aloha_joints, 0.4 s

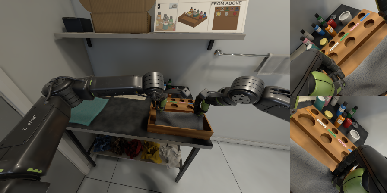R joints 100 58 -86 117 74 -73 51, 481 -197 102, -2 4 -100, 98 20 -1, 1, tips 15 41 123, 19 58 125, 4 57 125, -12 52 122, -28 54 109. L joints 99 21 -85 105 -114 82 -105, 479 -22 102, -2 -4 -100, -98 22 1, 0, tips 16 -43 123, 20 -58 125, 4 -57 124, -12 -52 121, -28 -54 109. Torso joints 240. Base. Head 8 35. Camera 109 11 445, 81 11 -58, 14 -99 0
[1.731, 0.365, -1.491, 1.839, -1.986, 1.434, -1.841, 0.00, 0.016, -0.043, 0.123, 0.020, -0.058, 0.125, 0.004, -0.057, 0.124, -0.012, -0.052, 0.121, -0.028, -0.054, 0.109, 1.741, 1.018, -1.497, 2.042, 1.297, -1.271, 0.893, 0.01, 0.015, 0.041, 0.123, 0.019, 0.058, 0.125, 0.004, 0.057, 0.125, -0.012, 0.052, 0.122, -0.028, 0.054, 0.109, 0.240, 0.000, 0.000, 0.000, 0.140, 0.618]

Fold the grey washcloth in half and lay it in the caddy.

[1.694, 0.356, -1.517, 1.764, -2.024, 1.377, -1.889, 0.00, 0.018, -0.067, 0.110, 0.020, -0.042, 0.119, 0.005, -0.050, 0.121, -0.012, -0.053, 0.121, -0.028, -0.054, 0.110, 1.692, 0.985, -1.513, 1.968, 1.254, -1.220, 0.864, 0.00, 0.019, 0.066, 0.110, 0.020, 0.040, 0.118, 0.004, 0.049, 0.121, -0.012, 0.051, 0.122, -0.027, 0.054, 0.109, 0.240, 0.000, 0.000, 0.000, 0.140, 0.621]
